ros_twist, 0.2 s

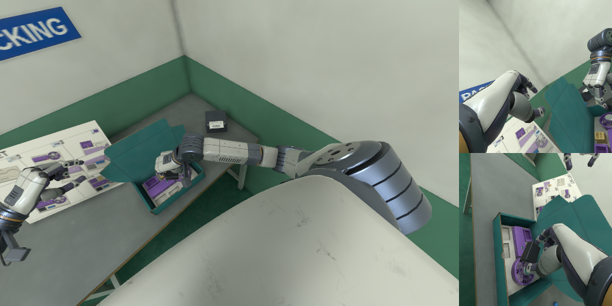R 475 -26 940, 17 0 -98, 52 85 9, 30, tips 15 15 125, 15 75 125, 6 45 63, -10 43 56, -22 42 51. L 540 182 1101, 41 -70 -58, -29 50 -81, 22, tips 15 -21 124, 15 -73 125, 7 -44 74, -10 -40 66, -21 -39 59. Base. Camera 107 -42 1518, 45 -33 -83, -60 -80 0

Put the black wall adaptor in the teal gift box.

right_twist: {linear: {x: -0.029, y: 0.156, z: 0.023}, angular: {x: 0.10, y: -0.04, z: 0.73}}
right_gripper: {position: 0.015}
right_thumb: {thumb_x: 0.000, thumb_y: 0.000, thumb_z: 0.000}
right_index: {index_x: 0.000, index_y: 0.000, index_z: 0.000}
right_middle: {middle_x: 0.000, middle_y: 0.000, middle_z: 0.000}
right_ring: {ring_x: 0.000, ring_y: 0.000, ring_z: 0.000}
right_little: {little_x: 0.000, little_y: 0.000, little_z: 0.000}
left_twist: {linear: {x: 0.000, y: 0.000, z: 0.000}, angular: {x: 0.00, y: 0.00, z: 0.00}}
left_gripper: {position: 0.023}
left_thumb: {thumb_x: 0.000, thumb_y: 0.000, thumb_z: 0.000}
left_index: {index_x: 0.000, index_y: 0.000, index_z: 0.000}
left_middle: {middle_x: 0.000, middle_y: 0.000, middle_z: 0.000}
left_ring: {ring_x: 0.000, ring_y: 0.000, ring_z: 0.000}
left_little: {little_x: 0.000, little_y: 0.000, little_z: 0.000}
cmd_vel: {linear: {x: 0.000, y: 0.000}, angular: {z: 0.00}}
